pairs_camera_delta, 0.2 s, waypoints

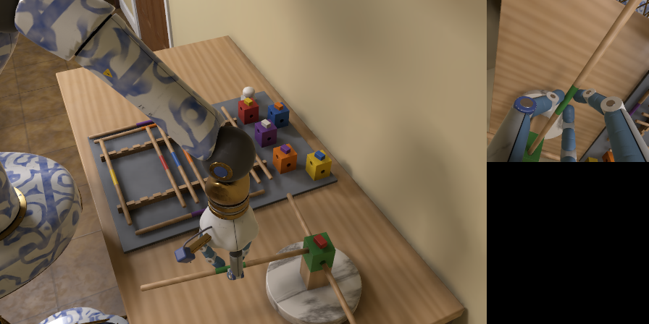R -23 173 802, -1 73 68, -28 -66 70, 15, tips 0 -14 148, 14 9 147, -14 9 147. Base. Camera 807, 0 -73 -68

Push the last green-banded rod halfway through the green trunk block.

position x=+12 y=-3 z=+3 rotation rx=-0.1 ry=-0.2 rz=+0.2 grip=-3 thumb thumb_x=+0 thumb_y=+2 thumb_z=-1 index index_x=+0 index_y=-1 index_z=+0 middle middle_x=+0 middle_y=-1 middle_z=+0 | base forward=+0 left=+0 turn_left=+0.0
